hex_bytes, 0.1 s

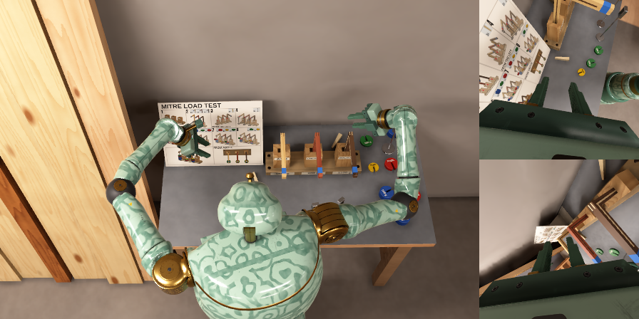R 341 1591 1032, -67 64 38, 46 76 -46, 29. L -201 1667 972, 56 82 8, 11 2 -99, 40. Base. Camera 1961, -4 87 49, 100 5 0

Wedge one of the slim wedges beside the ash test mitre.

800800800800800800BC4800800800800800800A3180A707847
